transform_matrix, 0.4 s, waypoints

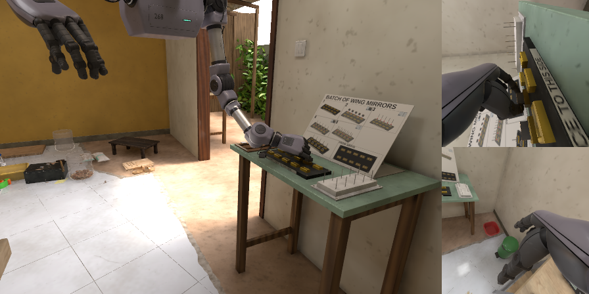R 454 -448 374, -8 16 -98, 93 37 -1, 96, tips 15 -12 123, 26 105 124, 5 106 125, -16 106 122, -40 102 103. L 498 347 27, 26 81 -53, -96 18 -20, 10, tips 15 -29 124, 22 -63 125, 5 -45 62, -12 -42 56, -28 -40 51. Base. Camera 1013 -576 384, -72 63 -30, 66 75 1
right matrix: -0.364 0.928 -0.078 0.454 0.914 0.372 0.163 -0.448 0.181 -0.012 -0.983 0.374; gripper: 0.096; thumb: 0.015 -0.012 0.123; index: 0.026 0.105 0.124; middle: 0.005 0.106 0.125; ring: -0.016 0.106 0.122; little: -0.040 0.102 0.103
left matrix: 0.072 -0.962 0.262 0.498 -0.560 0.179 0.809 0.347 -0.825 -0.205 -0.526 0.027; gripper: 0.010; thumb: 0.015 -0.029 0.124; index: 0.022 -0.063 0.125; middle: 0.005 -0.045 0.062; ring: -0.012 -0.042 0.056; little: -0.028 -0.040 0.051
base: 0.000 0.000 0.000

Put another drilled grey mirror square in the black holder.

left matrix: 0.072 -0.962 0.263 0.498 -0.561 0.179 0.808 0.347 -0.825 -0.205 -0.527 0.027; gripper: 0.012; thumb: 0.015 -0.028 0.124; index: 0.022 -0.065 0.125; little: -0.027 -0.039 0.051
